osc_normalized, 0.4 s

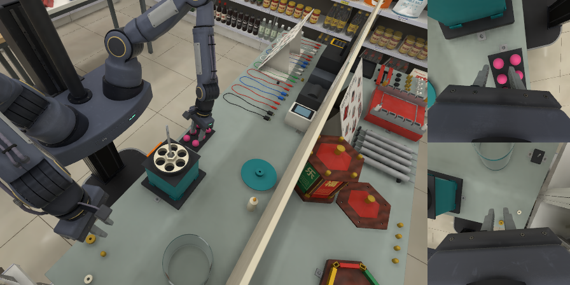R 466 -299 253, 20 6 -98, 33 -94 1, 20. L 399 197 81, -7 -20 -98, -95 31 0, 44. Base. Camera 760 -321 865, -28 53 -80, 84 54 7

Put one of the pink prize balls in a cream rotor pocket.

[0.000, 0.000, 0.000, 0.000, 0.000, 0.000, 0.64, -0.004, -0.009, -0.088, 0.000, 0.001, 0.013, 0.20, 0.000, 0.000, 0.000]
